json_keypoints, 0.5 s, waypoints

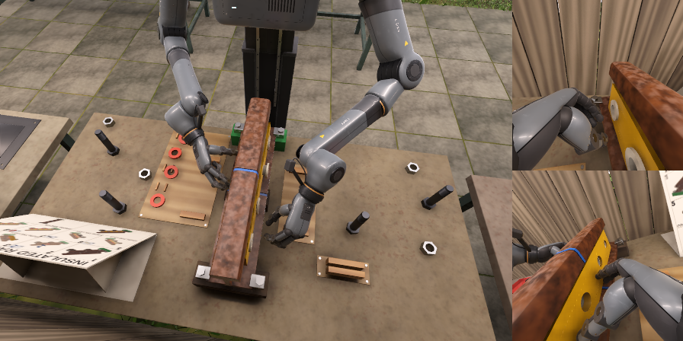R 442 -48 112, -2 87 -50, 99 -3 -10, 95, tips 17 -10 123, 28 100 125, 6 104 125, -13 40 66. L 616 92 118, 11 -63 -77, -99 -17 0, 21, tips 17 -28 123, 25 -65 124, 6 -65 124, -13 -40 67. Base. Camera 840 88 795, -51 -8 -86, -15 99 0
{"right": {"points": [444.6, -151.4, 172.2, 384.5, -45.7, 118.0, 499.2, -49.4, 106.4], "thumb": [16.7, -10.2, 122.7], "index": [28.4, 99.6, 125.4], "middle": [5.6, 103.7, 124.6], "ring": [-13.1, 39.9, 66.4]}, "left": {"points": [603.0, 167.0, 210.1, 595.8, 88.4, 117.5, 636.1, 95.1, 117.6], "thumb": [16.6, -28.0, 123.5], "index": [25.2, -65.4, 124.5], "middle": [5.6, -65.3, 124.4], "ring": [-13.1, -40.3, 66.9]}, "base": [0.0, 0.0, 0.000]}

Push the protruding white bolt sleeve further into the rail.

{"right": {"points": [444.0, -142.9, 172.2, 387.9, -39.1, 117.5, 487.7, -39.3, 106.9], "thumb": [16.4, -10.1, 123.0], "index": [27.5, 88.0, 127.6], "middle": [5.6, 103.9, 124.6], "ring": [-13.1, 39.9, 66.5]}, "left": {"points": [484.1, 168.6, 208.5, 476.6, 89.6, 116.2, 517.1, 96.3, 116.2], "thumb": [16.5, -28.1, 123.5], "index": [25.1, -65.5, 124.5], "middle": [5.6, -64.5, 124.6], "ring": [-13.1, -40.3, 67.6]}, "base": [0.0, 0.0, 0.001]}
